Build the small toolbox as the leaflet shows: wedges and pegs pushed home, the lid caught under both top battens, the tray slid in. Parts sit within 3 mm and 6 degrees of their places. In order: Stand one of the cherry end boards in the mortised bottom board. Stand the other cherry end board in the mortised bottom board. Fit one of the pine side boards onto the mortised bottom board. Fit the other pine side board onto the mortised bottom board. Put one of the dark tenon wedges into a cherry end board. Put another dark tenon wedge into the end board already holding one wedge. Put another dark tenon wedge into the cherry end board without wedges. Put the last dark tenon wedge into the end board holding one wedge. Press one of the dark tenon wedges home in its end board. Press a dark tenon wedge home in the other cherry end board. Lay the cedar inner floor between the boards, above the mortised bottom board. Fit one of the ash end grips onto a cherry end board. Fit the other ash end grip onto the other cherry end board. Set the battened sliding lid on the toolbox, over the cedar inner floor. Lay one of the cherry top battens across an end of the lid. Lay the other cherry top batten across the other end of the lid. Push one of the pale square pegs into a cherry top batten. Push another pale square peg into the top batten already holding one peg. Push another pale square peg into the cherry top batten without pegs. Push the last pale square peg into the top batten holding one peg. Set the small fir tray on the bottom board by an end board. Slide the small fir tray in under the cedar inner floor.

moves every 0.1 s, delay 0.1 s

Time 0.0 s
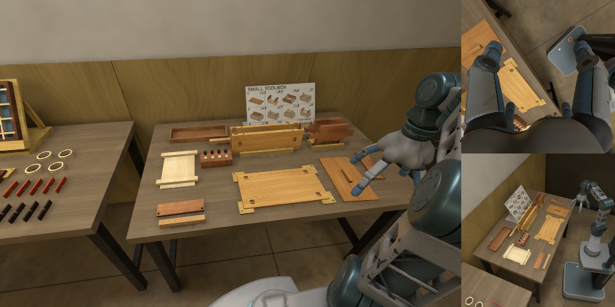C541 R607609342500600500407500462160t500407658i593500658m500593658r407500658e572553282 E478541

hold
R500497500
R500492500e500492500
R500487500e501486500
R500488500e501487500
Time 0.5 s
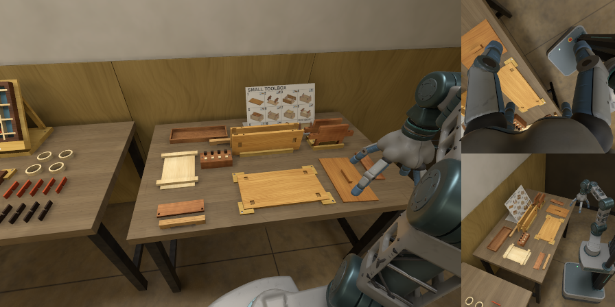C541 R607609342500600500407500462160t500407658i593500658m500593658r407500658e572553282 E478541

R500494500e500494500
hold
hold
hold
B497500495
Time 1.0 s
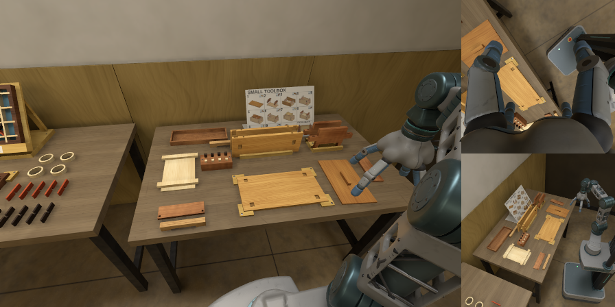C541 R607609342500600500407500462160t500407658i593500658m500593658r407500658e572553282 E478541

B490500483
B481501466
R502500497 B472501451
B465502441
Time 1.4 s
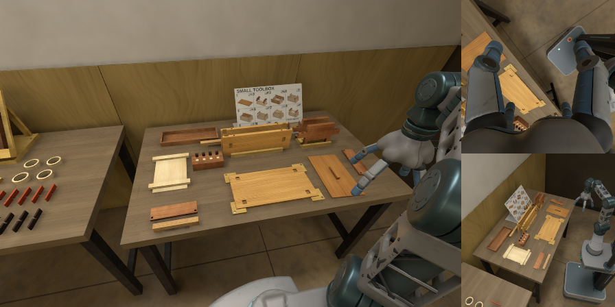C541 R607609342500600500407500462160t500407658i593500658m500593658r407500658e573553281 E478541

B462502435
B461502434
B463502438
B467502444
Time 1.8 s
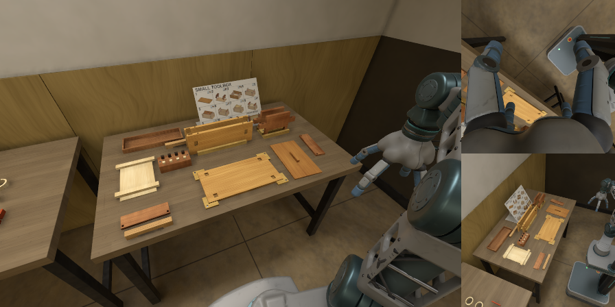C541 R607609342500600500407500462160t500407658i593500658m500593658r407500658e572553282 E478541

B474501456
R499500501 B482501472
B492500487
R498499502 B502500493
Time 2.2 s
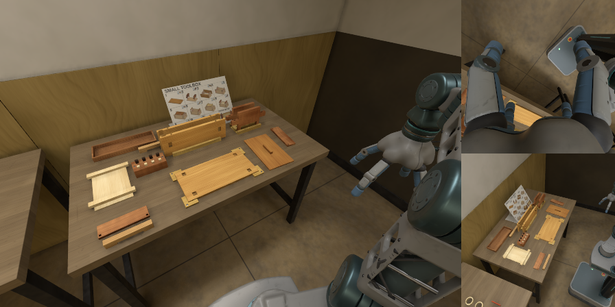C541 R607609342500600500407500462160t500407658i593500658m500593658r407500658e572553282 E478541

B512500487
R499500502 B521500473
R501500500 B529499459
B537499448
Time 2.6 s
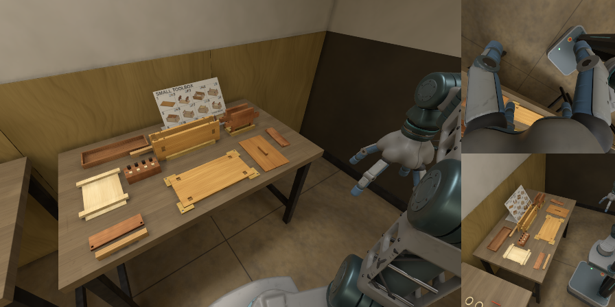C541 R607609342500600500407500462160t500407658i593500658m500593658r407500658e573553281 E478541

B544498441
B549497434
B553497428
B555496427
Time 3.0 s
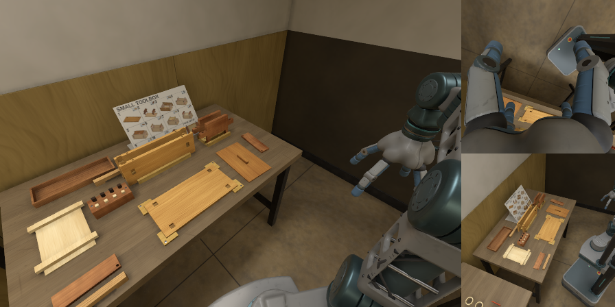C541 R607609342500600500407500462160t500407658i593500658m500593658r407500658e573553282 E478541

B556496425
R501500500 B556496426
B554496430
B550497435
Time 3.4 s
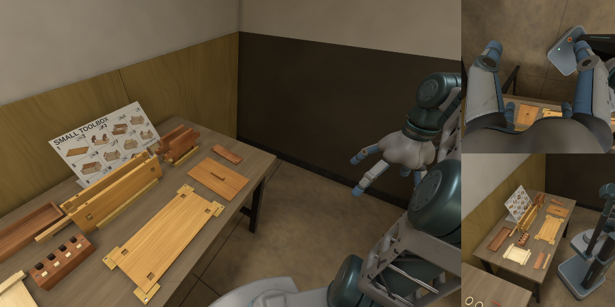C541 R607609342500600500407500462160t500407658i593500658m500593658r407500658e573553281 E478541

B544497443
B537498451
R500500499 B530498461
B522499473
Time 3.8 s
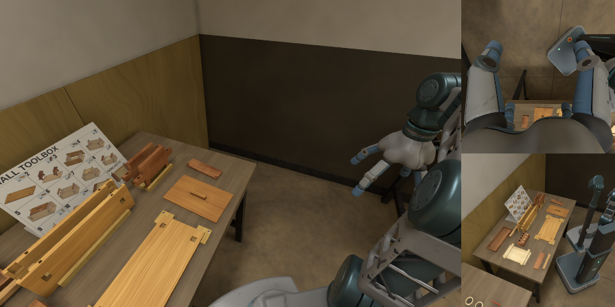C541 R607609342500600500407500462160t500407658i593500658m500593658r407500658e573553281 E478541

R499500500 B513499485
R499499500 B506499497
B510499512
B523500531
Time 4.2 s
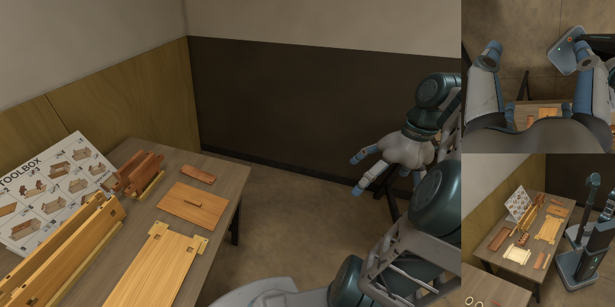C541 R607609342500600500407500462160t500407658i593500658m500593658r407500658e573553281 E478541

R498501504 B536501550
R497500505 B544502561
B547502564
B544502560
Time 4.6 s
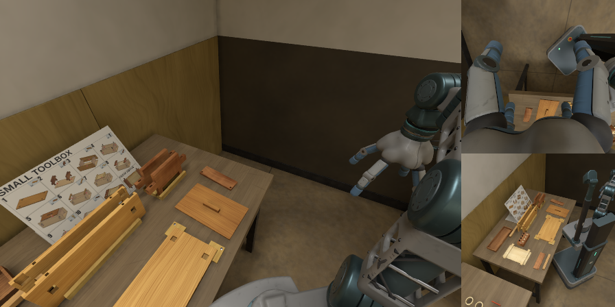C541 R607609343500600500407500462160t500407658i593500658m500593658r407500658e572553282 E478541

B537502551
B526501536
B512501516
R502500497
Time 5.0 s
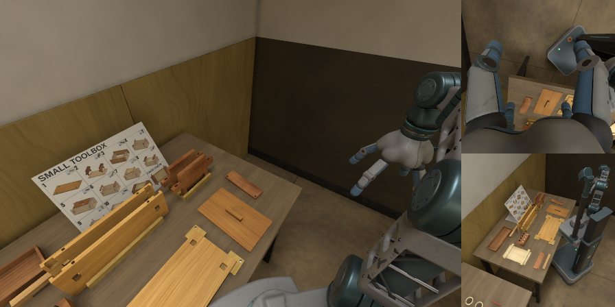C541 R607609342500600499407500462160t500407658i593500658m500593658r407500658e573553281 E478541

hold
hold
hold
hold
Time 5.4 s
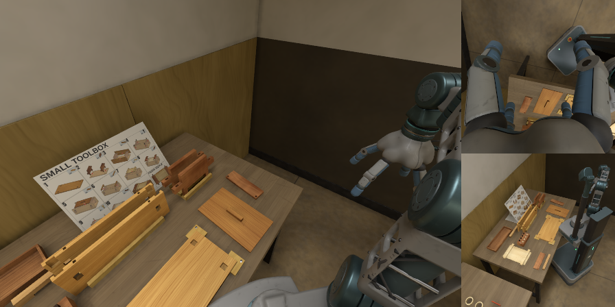C541 R607609342500600500407500462160t500407658i593500658m500593658r407500658e573553282 E478541

R500500499
hold
hold
E501500
E516505
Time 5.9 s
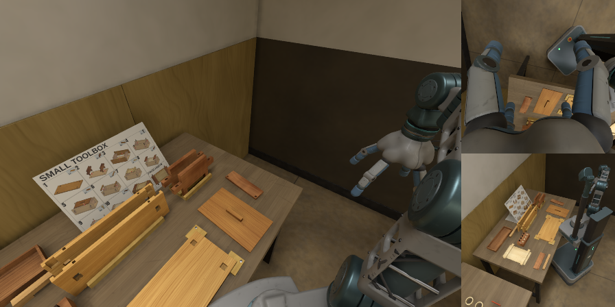C541 R607609342500600500407500462160t500407658i593500658m500593658r407500658e573553282 E478541

E543513
E577523
E605531
E619535
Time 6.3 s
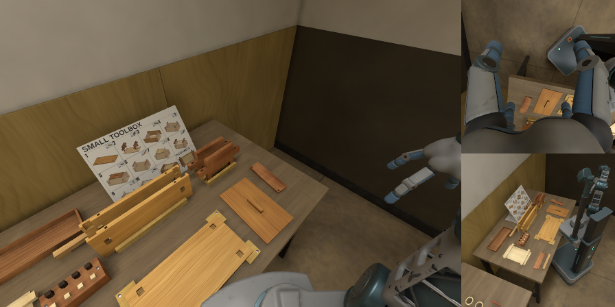C546 R634607310500600500401500489160t500407658i593500658m500593658r407500658e585551261 E494546

E617535
E597529
E565519
hold
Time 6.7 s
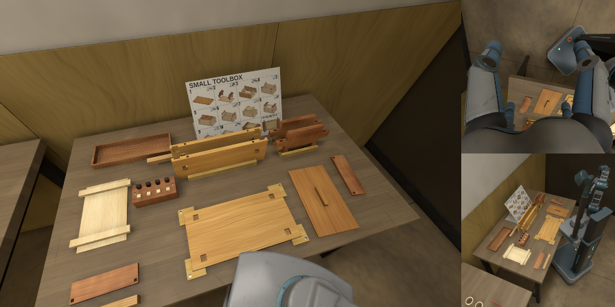C554 R658604243500600500406500535160t500407658i593500658m500593658r407500658e591548222 E520554

hold
hold
hold
hold
hold
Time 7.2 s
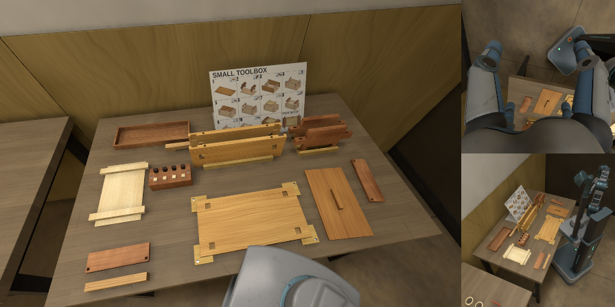C554 R658604239500600500407500537160t500407658i593500658m500593658r407500658e591547219 E522554

R501496504500501500500t500502500i498500500m500498500r502500500e494499510
R498492508500503500500t500512500i488500500m500488500r512500500e488499519
R494490511500503500500e490500515
R493489511500504500500t500511500i489500500m500489500r511500500e495500508
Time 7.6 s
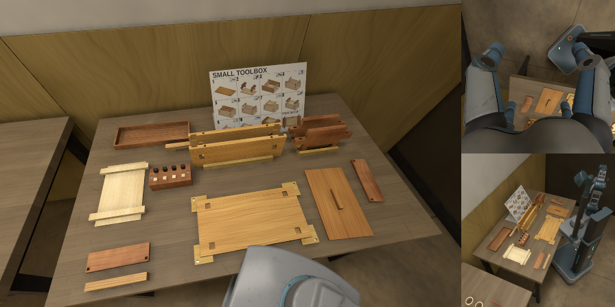C554 R657602241500600500408500540149t500417658i584500658m500584658r416500658e588547224 E522554

R490498521500508500500t500511499i490500499m500490499r510500499
R485508539500513500500t500511500i489500500m500489500r511500500
R481512549500516500500t500511500i489500500m500489500r511500500
R481512548500517500500t500512500i489500500m500489500r511500500
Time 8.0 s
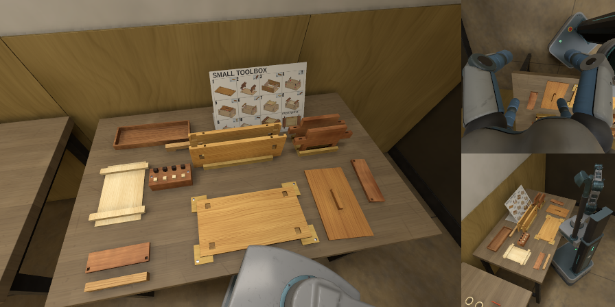C554 R651604256500600500417500555124t500429658i572500658m500572658r428500658e585547227 E522554

R481512547500517500500t500511500i489500500m500489500r511500500
R480512548500517500500t500511500i489500500m500489500r511500500
R480511549500516501500t500512500i489500500m500489500r511500500
R481511548501516501500t500512500i489500500m500489500r511500500
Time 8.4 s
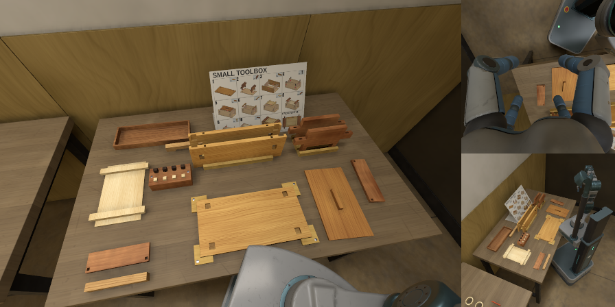C554 R642610279500600499436500577093t500446658i558500658m500558658r442500658e585548234 E522554

R481512547501517500500t500512500i488500500m500488500r512500500
R481513547501517500500t500512500i488500500m500488500r512500500
R481513548500517500500t500512500i488500500m500488500r512500500
R482513548500517500500t500506500i487500500m500487500r513500500
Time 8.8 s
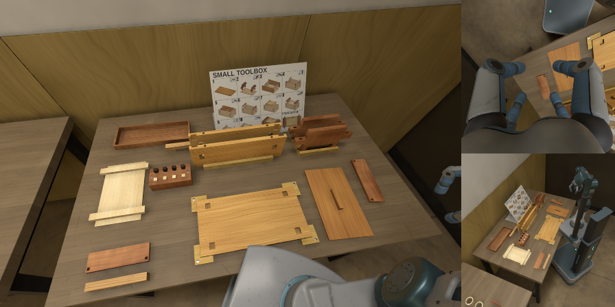C554 R634615297500600499454501589068t500459658i546500658m500546658r454500658e586548244 E522554

R481512548501516500500t500505500i494500500m500494500r506500500
R481512547501516500500i494500500m500494500r506500500
R481512548501517500500t500505499i495500498m500495498r505500498
R481513548501517500500t500501500i497500500m500497500r503500500
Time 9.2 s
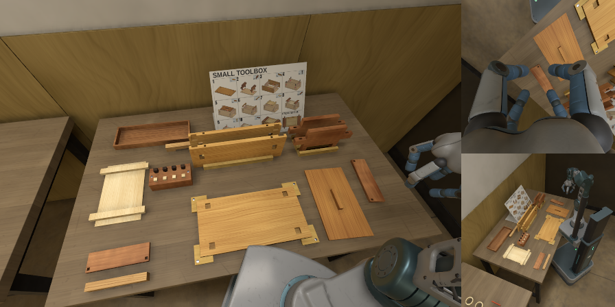C554 R626620318500600499478501597054t500464658i538500658m500538658r462500658e588547257 E522554

R481513548501517500500i499500500m500499500r501500500
R481512548501517500500
R481512547501517500500t500499500
R481513547501517500500
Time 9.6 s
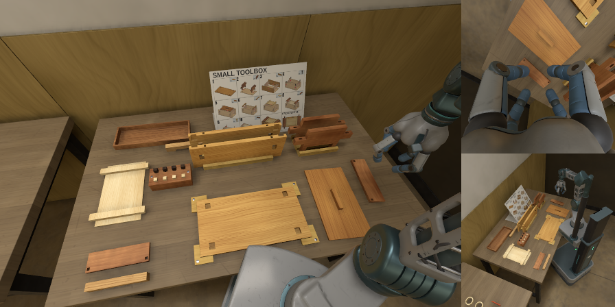C554 R618625338500600500503500600053t500464658i537500658m500537658r463500658e589548274 E522554

R481513547501517500500
R481513548500517500500
R481512548500517500500
R481512548501516500500
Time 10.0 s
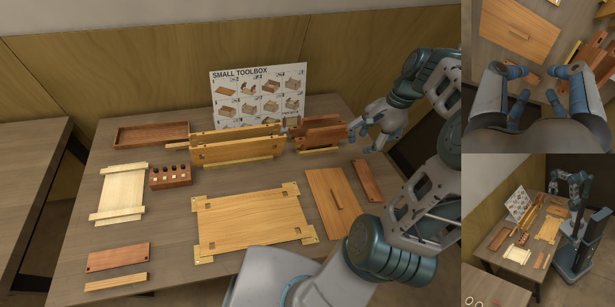C554 R609631359500600499528501596054t500464658i537500658m500537658r463500658e587551293 E522554

R481513547501516500500
R481513547501517500500
R482514544501516500500
R484515539501513499500
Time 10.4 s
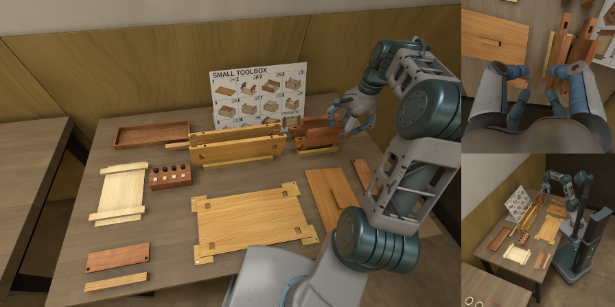C554 R601637379499600499551501586054t500464658i537500658m500537658r463500658e584558311 E522554

R490517526501509499500
R496517512
R500510503501501500500
R500503500
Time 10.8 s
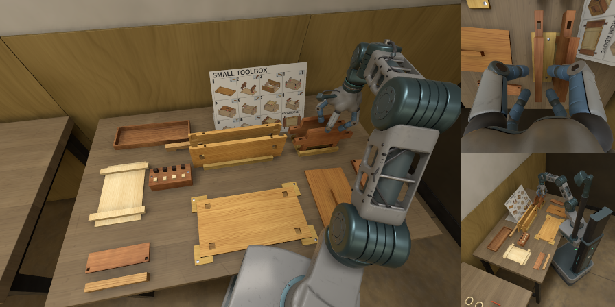C554 R598643387500600499558500581054t500464658i537500658m500537658r463500658e582563318 E522554

hold
hold
hold
hold
R500507500
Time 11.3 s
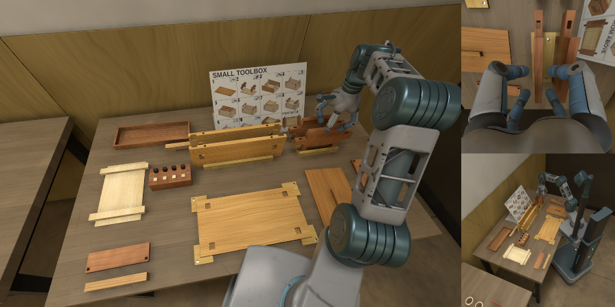C554 R598643386500600500558500582054t500464658i537500658m500537658r463500658e582562318 E522554

R500514501
R500518501
R500517500t500506500i494500500m500494500r506500500
R500516499t500512500i488500500m500488500r512500500
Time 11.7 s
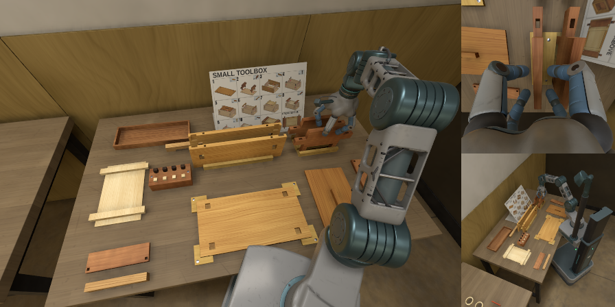C554 R598651387500600500558500582048t500467658i534500658m500534658r466500658e583564320 E522554

R500513500t500512500i488500500m500488500r512500500
R500508500t500512500i487500500m500487500r513500500
Rt500504499i494500498m500494498r506500498
Rt500511494i482500491m500482491r518500491
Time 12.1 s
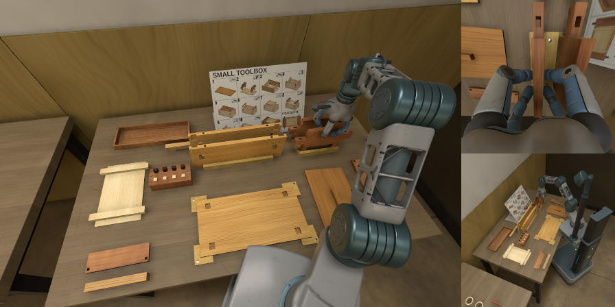C554 R598654387500600500558500582028t500477658i524500658m500524658r476500658e583565320 E522554

Rt500520488i470500481m500469481r530500481
Rt500522487i467500479m500467479r533500479
Rt500523487i465500477m500465477r534500477
Rt500523487i465500477m500465476r534500477
hold
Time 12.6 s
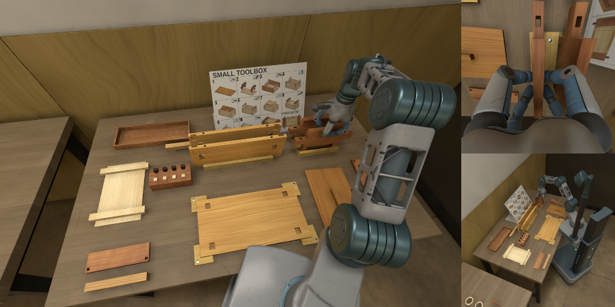C554 R598654387500600500558500582023t500479656i522500656m500522656r479500656e583565320 E522554

R500498500i465500476
hold
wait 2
R500487500
R497475498500499500500
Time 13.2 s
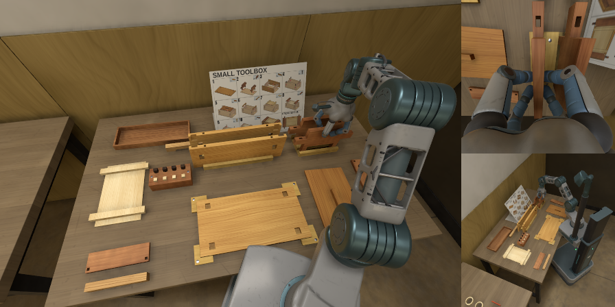C554 R598653386500600500558500582023t500479656i522500656m500522656r479500656e583564320 E522554

R485474489500494500500
R472480479500489500500
R462489472500485500500
R457496468500483500500e488483470
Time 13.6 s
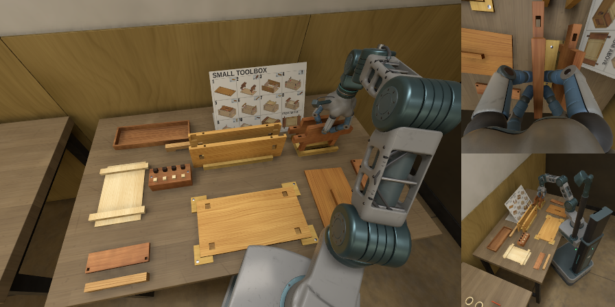C554 R590644381500600500548499588023t500479656i522500656m500522656r479500656e578557310 E522554

R455500467499483501500
R456500466499483501500
R454499466499482500500
R454499467499482500500
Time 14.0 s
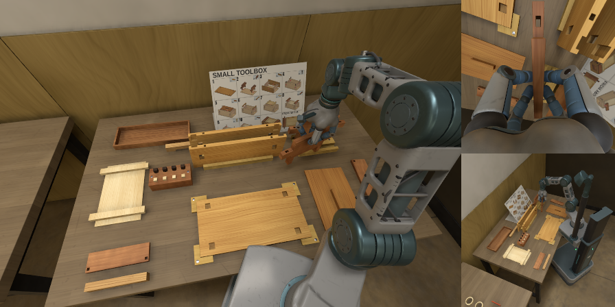C554 R571644366500600500524500597023t500479656i522500656m500522656r479500656e573551298 E522554

R455500467499482501500
R455500467499482501500
R455499467500482501500
R454499467500483500500
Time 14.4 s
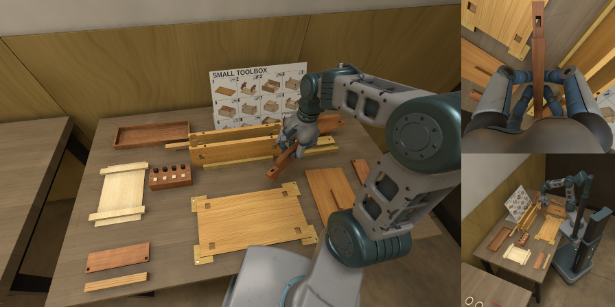C554 R551644352500600500497500600023t500479656i522500656m500522656r479500656e569548287 E522554

R455500467499483500500
R455500467499482500500
R455500467499482501500
R455499467499482501500
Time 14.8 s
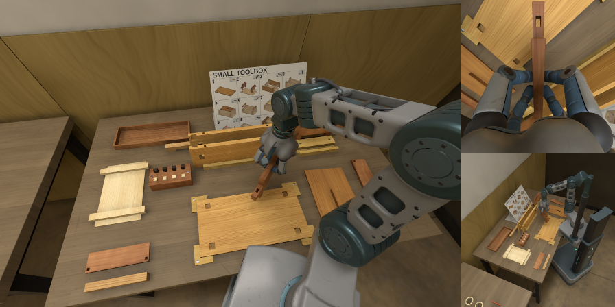C554 R532644338500600500471500596023t500479656i522500656m500522656r479500656e566547282 E522554

R455500467499483500500
R455500467500483500500
R455500467500482501500
R455499467499482501500
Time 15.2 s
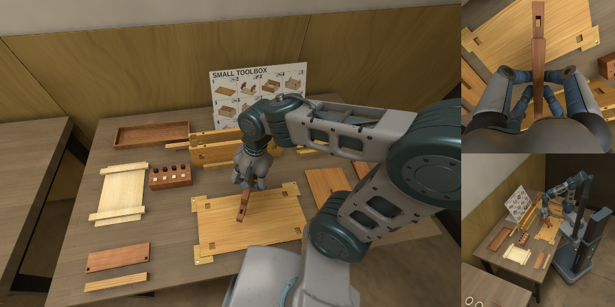C554 R512644323500600501447500585023t500479656i522500656m500522656r479500656e561547281 E522554

R455499467499482500500
R455500467500483500500
R457501468500484501500
R462504472499485501500
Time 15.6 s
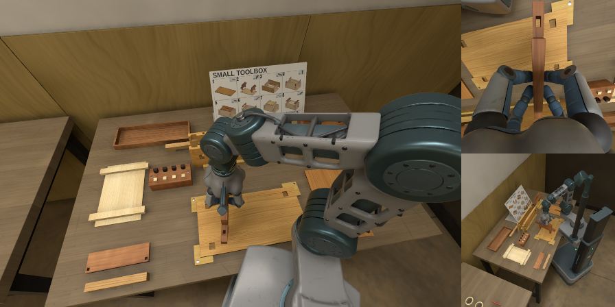C554 R491645307500600501425500566023t500479656i522500656m500522656r479500656e551547284 E522554

R475510482499489500500
R488514491500495500500
R497510497
hold
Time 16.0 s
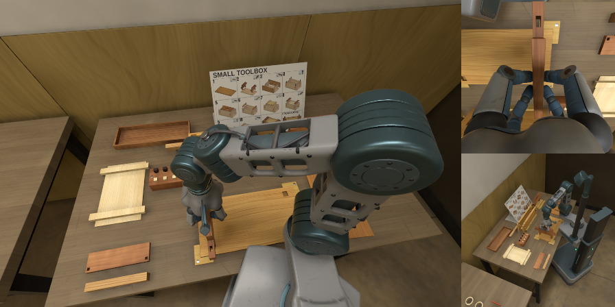C554 R484649302501600500418500558023t500479656i522500656m500522656r479500656e543547285 E522554

hold
hold
R500500500500500501500
R500501500
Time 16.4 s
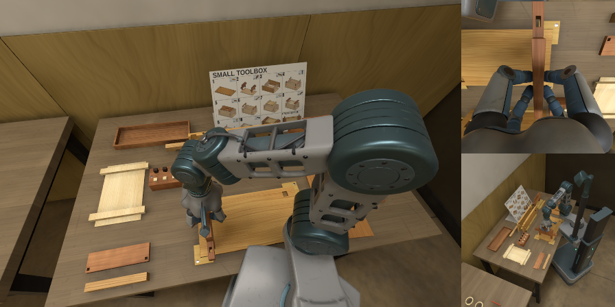C554 R484650302500600500419500558023t500479656i522500656m500522656r479500656e544547285 E522554

R501502500500499501500
R501503500
R501504500
R500504500
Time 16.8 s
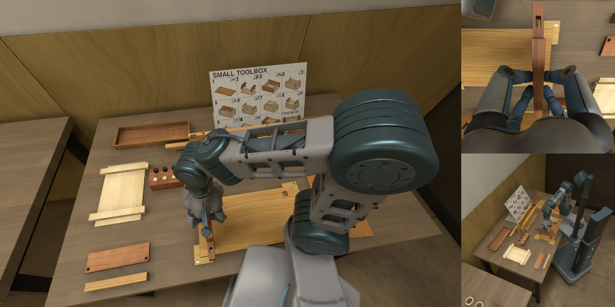C554 R484651302499600500418499557023t500479656i522500656m500522656r479500656e543548285 E522554

R500504500
R500504500
R500504500
R500504500
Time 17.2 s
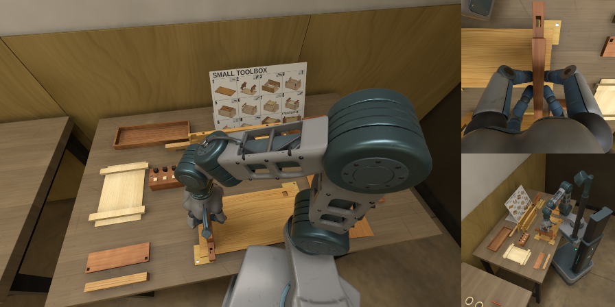C554 R484653302499600500418499557023t500479656i522500656m500521656r479500656e542548286 E522554

R500504500
R500504500
R500503500
hold
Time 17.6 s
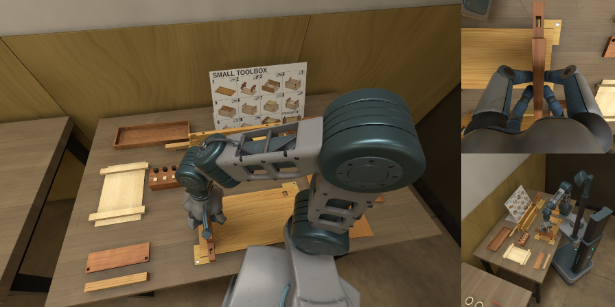C554 R483655302499600500418499557023t500479656i522500656m500521656r479500656e541548286 E522554

R500499500 B500500500
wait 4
Rt500522487i465499476m501465475r534499477
Rt500521488i466499478m501466477r532499479
R501500499t500510495i483499491m500482491r517499491
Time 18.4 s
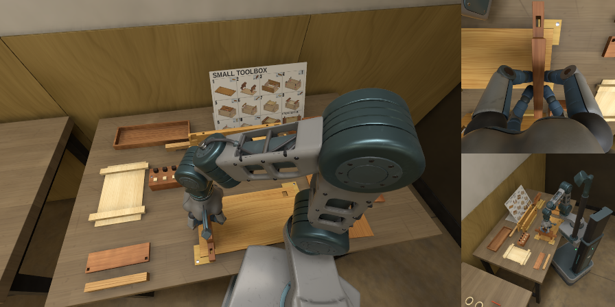C554 R483654302499600500418499557023t500479656i522500656m500521656r479500656e541548286 E522554

Rt500499500i501500500m500501500r499500500
R501499500t500498500i502500500m500503500r498500500
Rt500496500i504500500m500504500r496500500
Rt500491500i509500500m500509500r491500500
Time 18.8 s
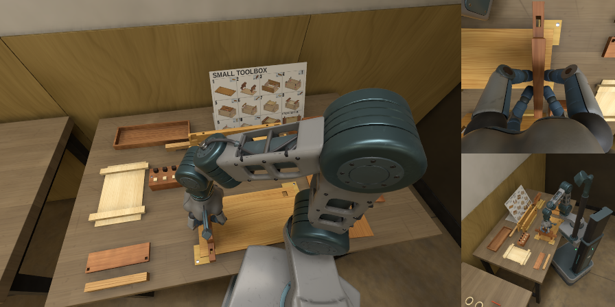C554 R484654302499600500418499557030t500476656i525500657m500525657r476500656e542548286 E522554

Rt500489500i510500500m500510500r489500500
Rt500492501i508500501r492500501
Rt500497501i503500501m500503501
Rr500500501
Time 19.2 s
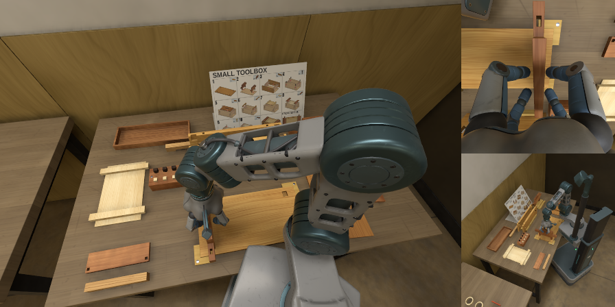C554 R484654302499600500418499557049t500466657i534500657m500534657r466500657e542548286 E522554

hold
hold
hold
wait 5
R501488499
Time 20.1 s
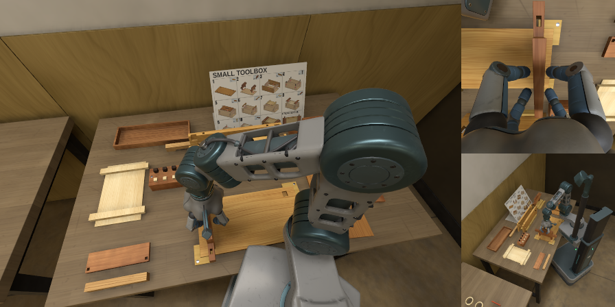C554 R484654302499600500418499557048t500466657i534500658m500534658r467500658e542548286 E522554

R501476500t500497500i503500500m500503500r497500500
R504469502500501500500
R507470507500503500500r497500500
R519480518499508500500
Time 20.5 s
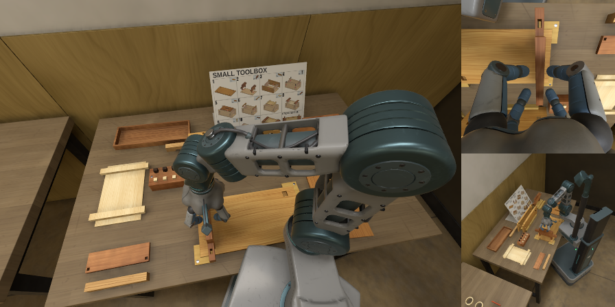C554 R486641304498600500420498560054t500463657i536500658m500536658r464500658e549547284 E522554

R532491528499513499500
R539497534500516499500
R540498535500516500500
R540499535500516500500
